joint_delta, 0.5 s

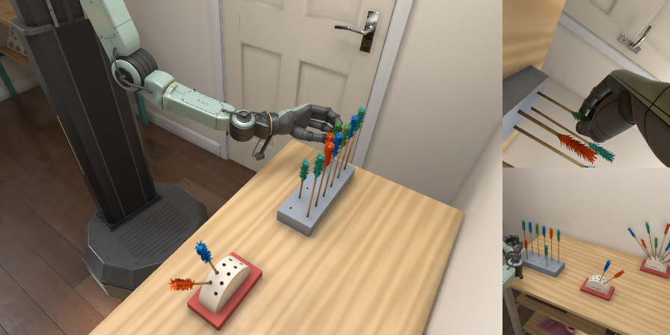R joints -21 9 70 -80 33 -11, 664 335 902, 95 28 -9, -28 96 1, 12, tips 20 40 149, 27 71 150, 5 72 150, -16 71 146. Torso joints 724. Base. Camera 1019 -400 1492, -50 54 -68, 73 68 1

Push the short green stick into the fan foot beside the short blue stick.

R498483589394492622488t500504499i500499500m500499500r500499499 B500500500
